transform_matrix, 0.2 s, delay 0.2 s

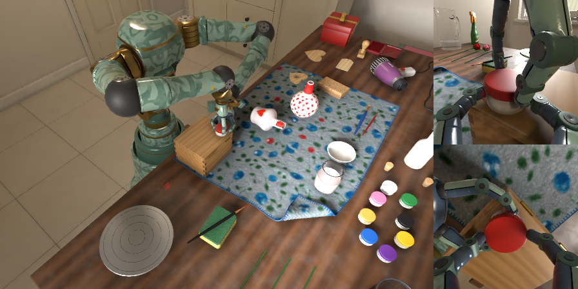R 388 -47 870, 0 -1 -100, 76 -65 1, 36, tips 0 -23 97, 0 23 97. L 388 -43 852, 47 -88 -7, -88 -47 0, 28, tips 0 21 95, 0 -18 96. Camera 751 -527 1463, -41 52 -75, 79 62 0
right matrix: 0.647 0.762 0.003 0.388 0.762 -0.647 -0.013 -0.047 -0.008 0.011 -1.000 0.870; gripper: 0.036; thumb: 0.000 -0.023 0.097; index: 0.000 0.023 0.097
left matrix: 0.028 -0.881 0.472 0.388 -0.062 -0.472 -0.879 -0.043 0.998 -0.004 -0.068 0.852; gripper: 0.028; thumb: 0.000 0.021 0.095; index: 0.000 -0.018 0.096

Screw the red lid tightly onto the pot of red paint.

right matrix: 0.647 0.763 0.004 0.388 0.762 -0.647 -0.013 -0.046 -0.008 0.011 -1.000 0.871; gripper: 0.021; thumb: 0.000 -0.018 0.096; index: 0.000 0.015 0.095
left matrix: 0.029 -0.881 0.472 0.388 -0.063 -0.473 -0.879 -0.043 0.998 -0.004 -0.069 0.852; gripper: 0.013; thumb: 0.000 -0.007 0.081; index: 0.000 0.022 0.066
